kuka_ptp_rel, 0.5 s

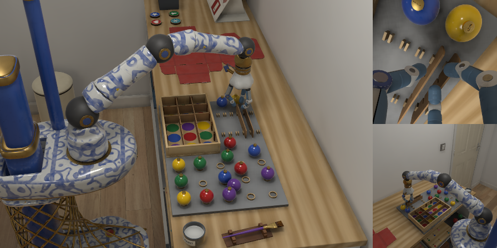R joints -18 52 -5 55 5 73 14, 643 170 73, -1 1 -100, 100 -1 -1, 27, tips 0 -21 147, 19 11 147, -19 11 147. Torso joints 499. Base. Camera 254 -1313 1191, 9 77 -63, 99 -12 0

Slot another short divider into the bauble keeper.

PTP_REL {A1 -0.15, A2 1.03, A3 0.00, A4 1.82, A5 -0.20, A6 -2.98, A7 -0.13}
GRIP(9.5)
SET_thumb({thumb_x 0.0, thumb_y 6.9, thumb_z 0.1})
SET_index({index_x -6.3, index_y -2.7, index_z 0.2})
SET_middle({middle_x 5.3, middle_y -3.3, middle_z 0.2})
